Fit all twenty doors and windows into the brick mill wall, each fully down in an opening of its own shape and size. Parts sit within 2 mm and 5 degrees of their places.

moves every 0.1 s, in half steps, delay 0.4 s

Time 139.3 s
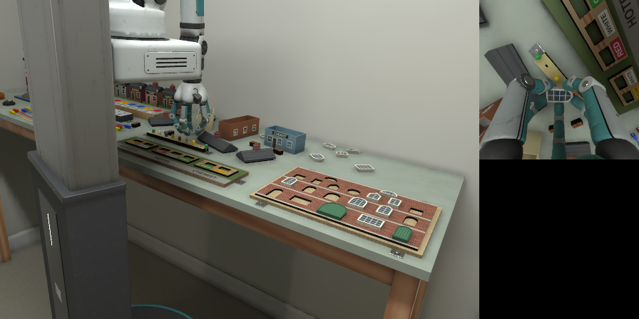C520 R466585534500600500423500564035t500473646i522492646m517524646r488516647l471490646e459421522

R585496426500540500500
R580496422502538499500l504502498
R578498419502538499500
R577500418500538500500i496503498
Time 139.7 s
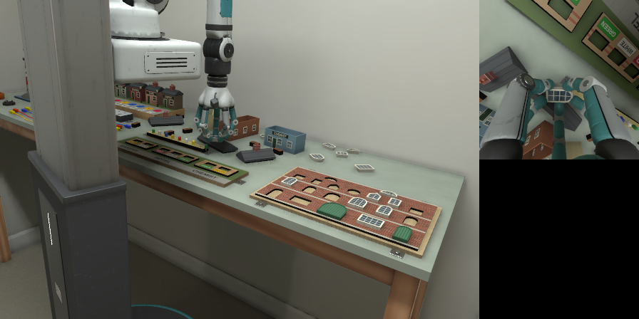C520 R486585521500600500445500583036t500473646i522492646m517524646r488516647l471491646e476421513

R578502416500538500500
R577504418500538500500
R577504418499540498500
R577504418499540498500
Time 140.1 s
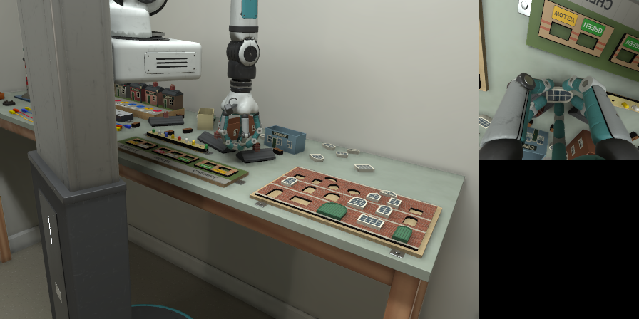C520 R502585504500600500471500596036t500473646i523492647m517524646r488516646l471491646e489421498

R576504416499538498500
R576504416500538500500
R575504419500538500500
R572504421499538498500l503501499
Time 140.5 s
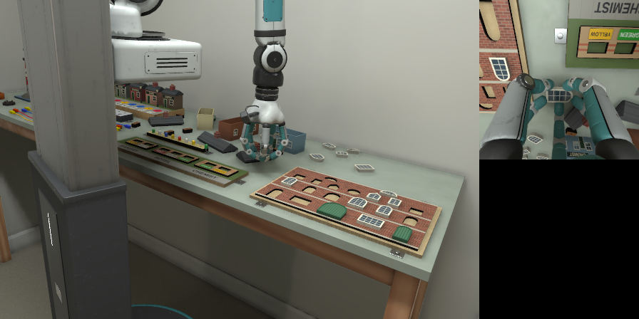C520 R519585487500600500500500600036t500473646i523492647m517524646r488516646l471491646e498423483

R566504427497540499500m497498499
R554504441497540499500
R534502462499538498500
R515500480499542498500m498497499
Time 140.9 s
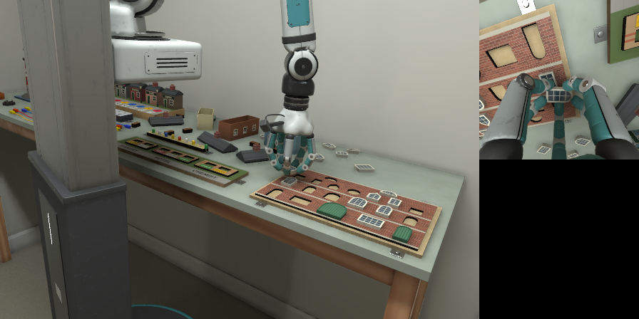C520 R535587469499600501528499596036t500473646i523492647m517524646r488516646l471491646e504426469

R504498492500550500500l504502499
R499498498500560500500
R498498501499568498500
R498498501499568498500
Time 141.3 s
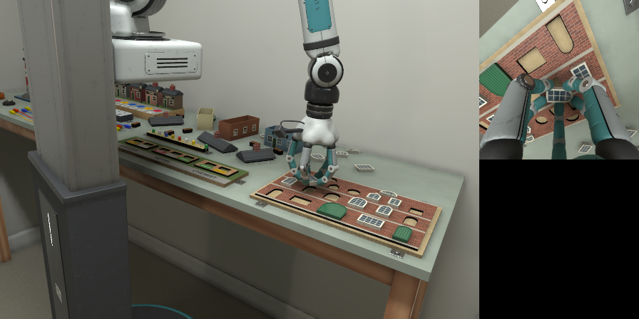C520 R545588458500600500555500583036t500473646i522492647m517524646r488517647l471490646e508430461

R498498501500564500500
R497500499500556500500
R497506499500544500500
R497510499500532500500
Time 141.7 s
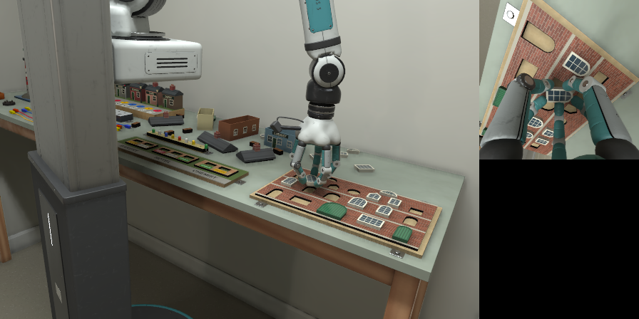C520 R546588458500600500583500556036t500473646i522492647m517524646r488517647l471491646e508430461

R499508498500520500500
R499506498502512499500
hold
hold
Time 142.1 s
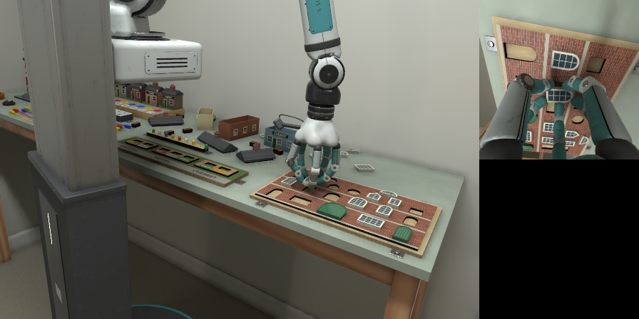C520 R546589458500600500599500515036t500473646i522492647m517524646r488517647l471491646e508431461

hold
hold
hold
R496498501
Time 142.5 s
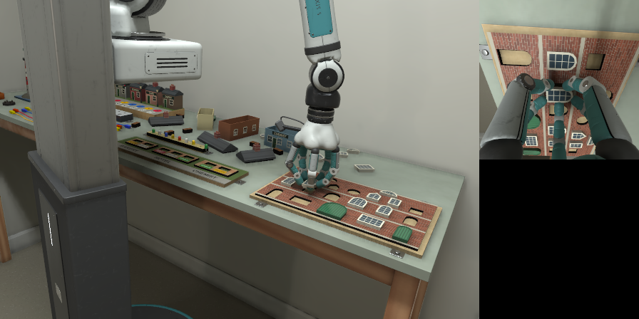C520 R546590458500600500600500507036t500473646i522492647m517524646r488517647l471491646e509432461

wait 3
R498502501500502500500
R498508501i497502499m498498499r502498499l503502499
R498510501i499501500m499499500r501499500l501501500
R498508501t500499500i501500500m500501500r500501500l499500500
R497504499
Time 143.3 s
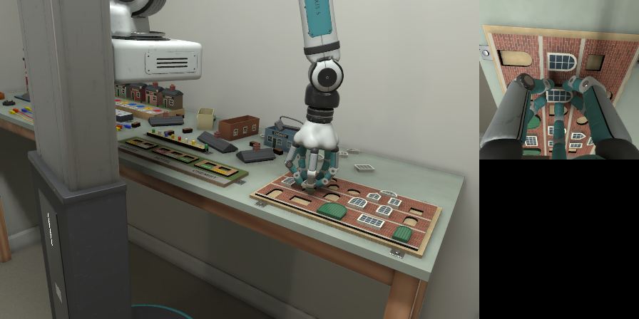C520 R546590458500600500600500507036t500473646i522492647m517524646r488517647l471491646e509432461

R497504499t500498500i501500500m501501500r499501500l499499500
Ri501500500l499499500
Rt500497500i503499500m502502500r498502500l497499500
Rt500495500i507498500m503504500r495506500l495499500
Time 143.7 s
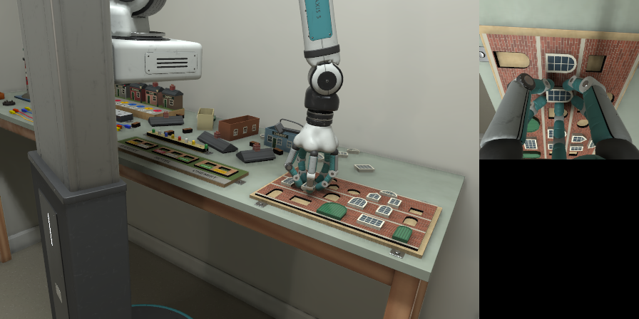C520 R546592458500600500600500506036t500473646i523492647m518525646r488517647l470491647e511434461

Ri508498500m502503500r494508500l497499500
Rm501501500r494508500
Rl501500500
R497496499t500500501m499499500r498503500
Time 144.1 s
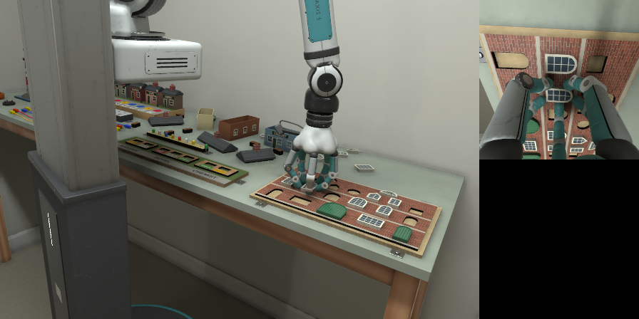C520 R546593458500600500600500506040t500470646i525492647m519526646r487518647l469490647e511434461

R498490501
R500484507500502500500l501500500
R507476527
R514470551500504500500
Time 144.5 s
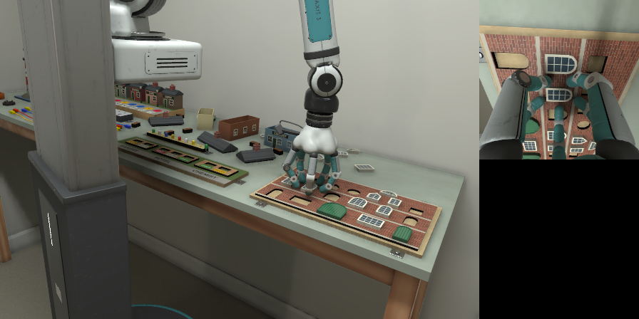C520 R546593458500600500600500506052t500466646i532490647m521529646r481526647l466489647e511434461

R520472578500506500500
R524480598500508500500
R528486607500508500500
R529492609500508500500
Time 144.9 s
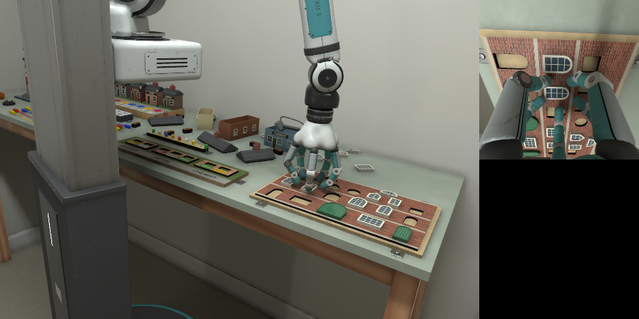C520 R546590461500600500600500505052t500466647i532489647m520528646r480528647l467489647e509432463

R526500608500508500500
R526504608502508499500
R528508607502508499500
R529514604502508499500
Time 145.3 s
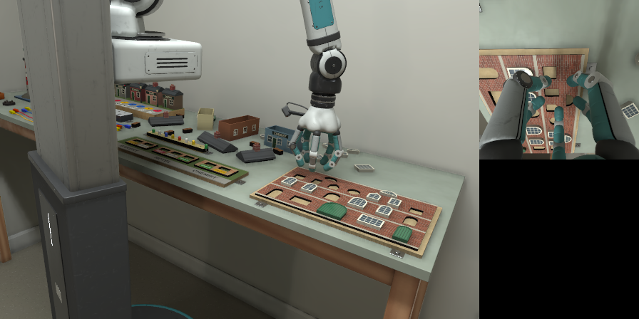C520 R552585480500600500600500500052t500466647i532489647m520528646r480528647l467489646e508431475

R525518592502508499500
R520518574503506501500
R511514544
R505510521
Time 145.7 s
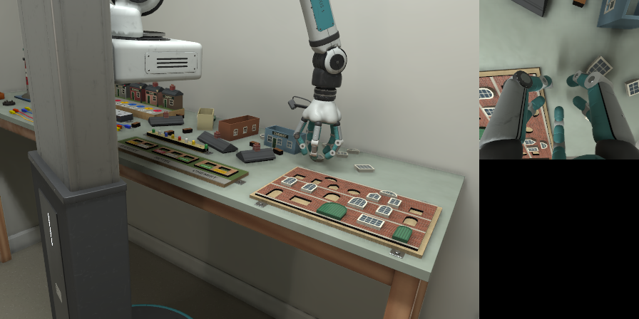C520 R558586504500600499600500494052t500466647i532489647m520528646r480528647l467489646e509436488

hold
hold
hold
hold
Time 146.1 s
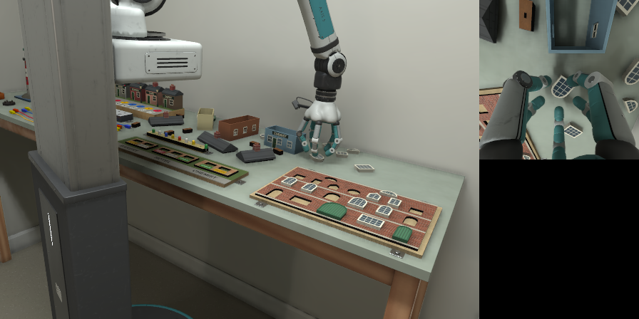C520 R562590520500600500599500490052t500466647i532489647m520528646r480528647l467489646e511443497

hold
R501498497
hold
hold
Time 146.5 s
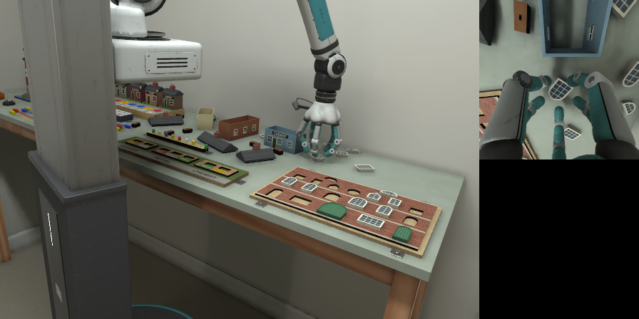C520 R563591521500600500599500490052t500466647i532489647m520528646r480528647l467489646e511443498

hold
R499508498
R499516498
R501518497
R501514497t500503500i498501500m500499500r501498500l501501500
R499510498t500506500i495502500m498496500r503496500l504502500
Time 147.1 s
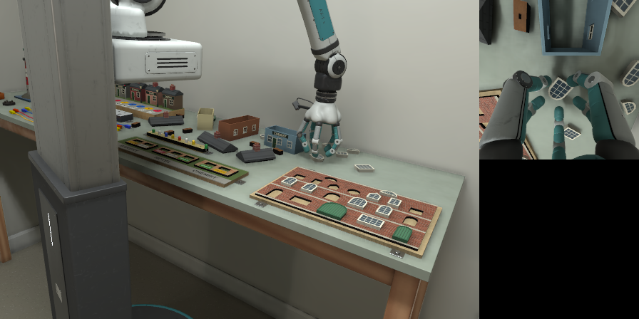C520 R563591521500600500599500490052t500466647i532489647m520528646r480528647l467489646e511444498

R499504498t500506500i495502500r503496500l504502500
Rt500506500i494502500m498497500r503496500l505501500
Rt500506500i494502500m497497500r503496500l505501500
Rt500506500i499500500m497497501r501499500l505501500
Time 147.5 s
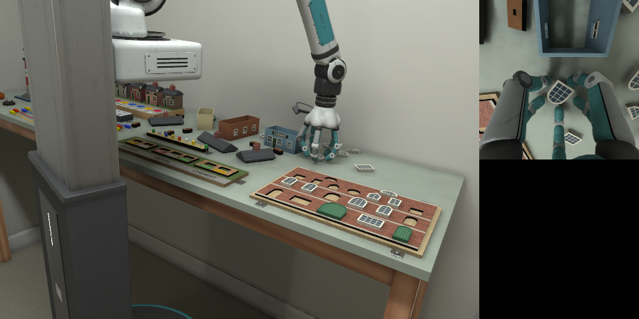C520 R563594521500600500599500490052t500466647i532489647m520528646r480528647l467489646e512446498

Rt500500499m497497500l500500499
Rm497496500l499500499
R499492498t500506498i493501498m498497499r503495498l505501499
R498484494t500508498i492502497m498497498r504494497l507502498
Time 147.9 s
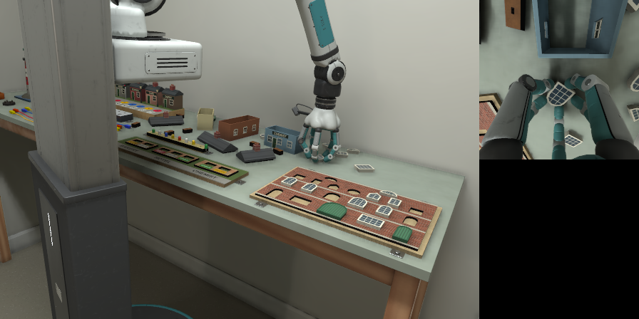C520 R563595521500600500599500490040t500474647i527492648m517524646r483524647l472491647e513447498

R497472478500492500500l507502498
R495464455500484500500m498496498
R494466429500474500500
R492474411500468500500
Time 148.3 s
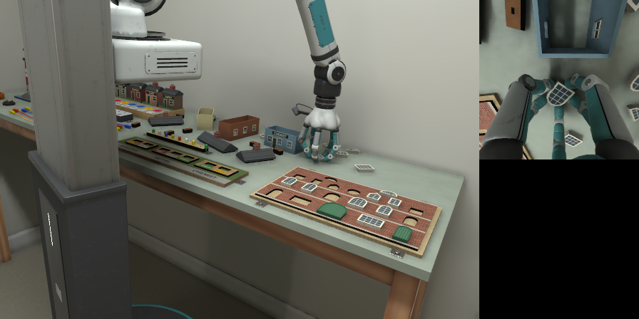C520 R563595521500600500599500490038t500474647i527491647m515521647r483524647l472491647e512446498

R491480399500464500500
R491484396500462500500
R491488396498462501500
R491492396497462499500
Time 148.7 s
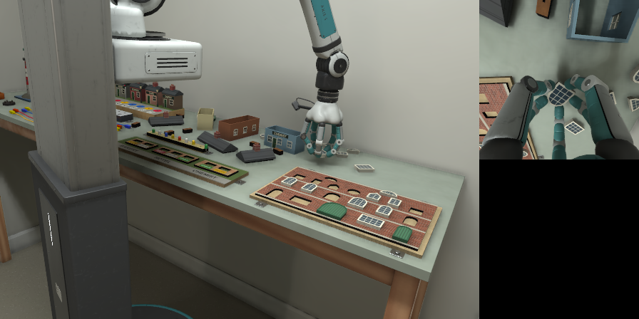C520 R562589512500600500600500501037t500476647i527492647m515522647r483524647l473491647e511440492

R491496396499460498500
R491500396500460500500
R490504398498460501500
R490506398498460501500
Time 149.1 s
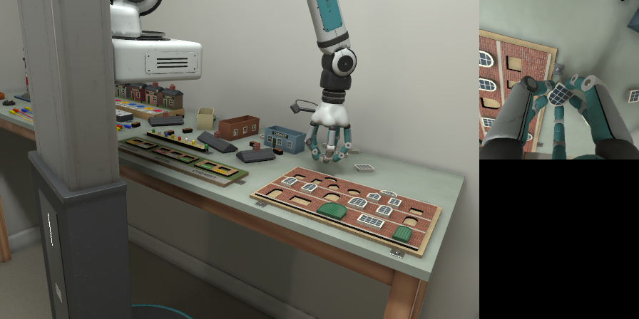C520 R561586493500600501597500525037t500476647i527492647m515522647r483524647l473491647e510435480

R490508405500462500500
R492508418499462498500
R494506446499460498500
R497504471497458499500
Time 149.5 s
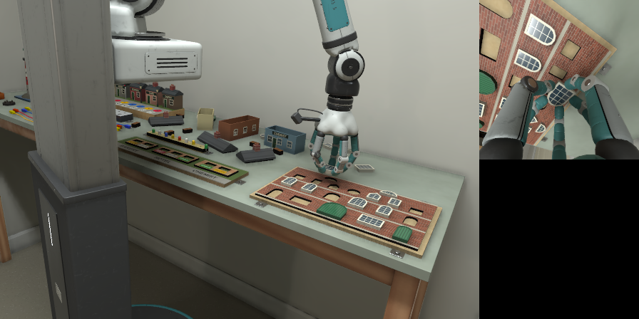C520 R559585468500600500584500555037t500476647i527492647m515522647r483524647l473491647e510433467

R498500487498450501500
R498498497500440500500
R498498501500430500500
R498498501499422498500
